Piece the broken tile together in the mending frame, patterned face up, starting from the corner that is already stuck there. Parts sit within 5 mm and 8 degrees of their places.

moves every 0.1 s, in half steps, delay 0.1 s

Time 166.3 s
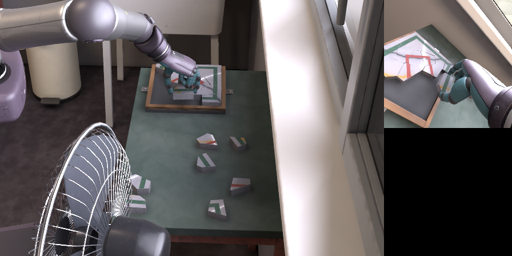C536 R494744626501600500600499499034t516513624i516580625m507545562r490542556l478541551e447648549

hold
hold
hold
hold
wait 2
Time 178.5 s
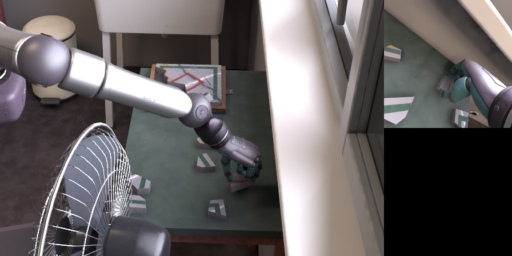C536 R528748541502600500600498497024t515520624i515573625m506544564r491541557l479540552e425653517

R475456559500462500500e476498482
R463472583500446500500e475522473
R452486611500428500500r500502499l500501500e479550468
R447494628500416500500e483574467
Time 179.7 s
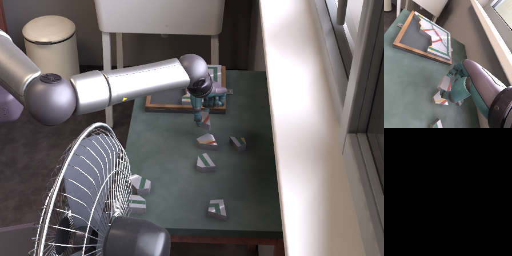C536 R503742601500600501522499598024t515520624i515573625m506545563r490543556l478542551e431678518

R439500644500404500500e585532594
R440500643500404500500e587526609
R441506639500406500500e582520618
R446506632500412500500e578516630
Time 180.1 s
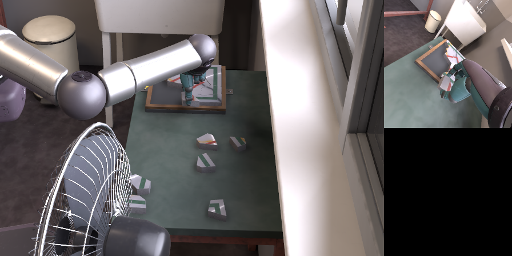C536 R494742622500600501473499596024t515520624i515573625m506545563r490543556l478542551e445683535

R452508613500424500500e561514618
R461508590500440500500
R473506559500460500500
R485504533500478500500
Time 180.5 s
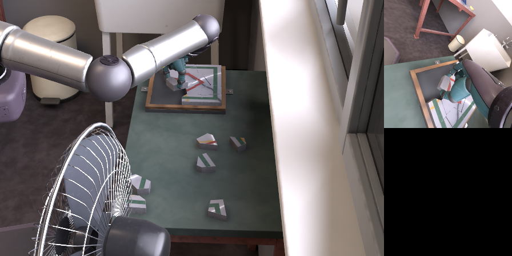C536 R486744642499600501433499575024t515520624i515573625m506545563r490543556l478542551e454685553

R494502513
R497500503
hold
hold
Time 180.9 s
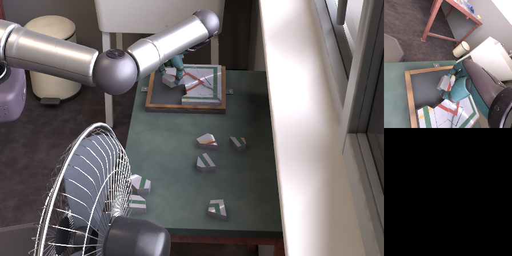C536 R485744643499600501430499572024t515520624i515573625m506545563r490543556l478542551e455685555

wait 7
R499498497
hold
hold
R499500497503500499500
R497504497505502497500
R497508497
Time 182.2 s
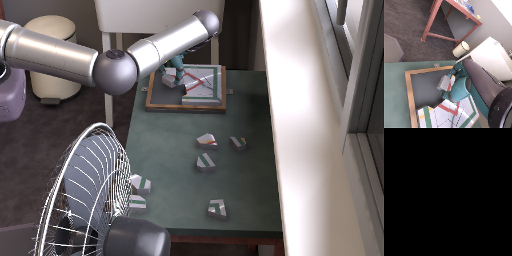C536 R485745643500600502431498572024t515520624i515573625m506545563r490543556l478542551e454685554

R499512497
R501516498
R500518500
R498518499
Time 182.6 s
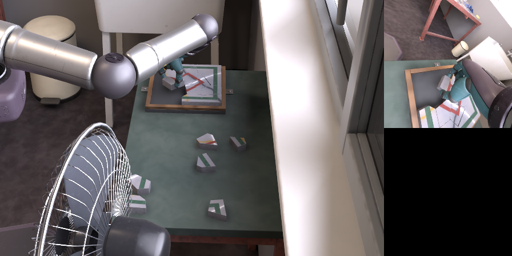C536 R485748643500600503431498573024t515520624i515573625m506545563r490543556l478542551e454687554

R497516501
R498514499
R500510500
R500506500
